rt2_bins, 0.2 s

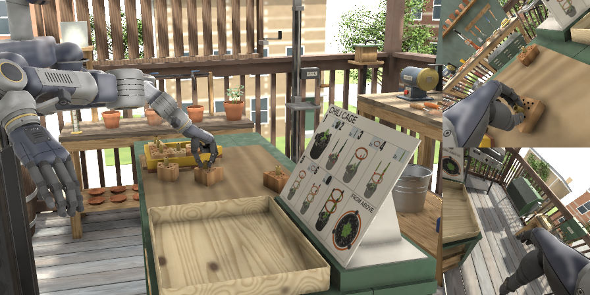R 323 -574 249, 3 -3 -100, 78 -63 5, 96, tips 15 -12 123, 21 106 124, 4 106 125, -13 107 122, -28 104 102. L 522 176 79, 5 1 -100, -98 -18 -5, 11, tips 15 -33 124, 24 -59 126, 6 -59 126, -10 -40 66, -21 -39 60. Base. Camera 656 -1353 559, -5 96 -27, 100 4 -3

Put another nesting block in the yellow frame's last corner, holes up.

0 128 128 128 128 128 128 0 128 128 128 128 128 128 128 128 128 128 128 128 128 128 128 128 128 128 128 128 128 255 128 131 128 128 131 128 128 125 128 128 128 128 128 128 128 128 128 128
